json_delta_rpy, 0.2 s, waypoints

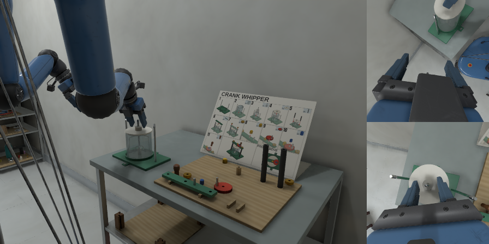R 488 112 157, 46 19 -87, 39 -92 0, 46. L 393 328 233, 50 -30 -81, -83 -44 -35, 94. Base. Camera -197 -710 453, 74 62 -27, 65 -76 0

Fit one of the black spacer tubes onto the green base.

{"right": {"position": {"x": -12.6, "y": -21.4, "z": 30.8}, "rotation": {"roll": 0.2, "pitch": -0.2, "yaw": -3.6}}, "left": {"position": {"x": -0.5, "y": -0.3, "z": 0.3}}, "base": {"forward": -0.1, "left": 0.2, "turn_left": 0.0}}
